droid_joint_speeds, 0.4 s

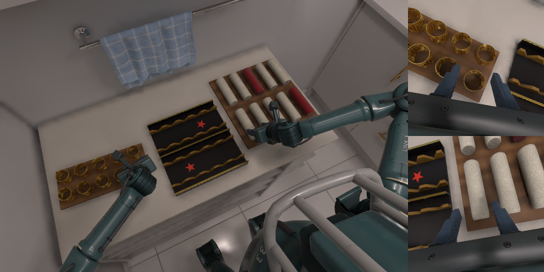R joints 111 51 -126 129 -130 63 92, 463 -199 92, 58 0 -82, -1 -100 -1, 54. L joints 74 58 -83 116 41 -73 -106, 532 263 94, 64 11 -76, 17 -99 0, 55. Torso joints 321. Base. Camera 168 171 893, 40 -20 -90, -44 -90 0

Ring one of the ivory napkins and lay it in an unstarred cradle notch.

[-0.36, 0.02, 0.11, -0.10, -0.25, 0.01, 0.04, 0.51, -0.17, -0.07, -0.09, -0.11, -0.22, 0.14, 0.11, 0.50, 0.002, 0.000, 0.000, 0.000]
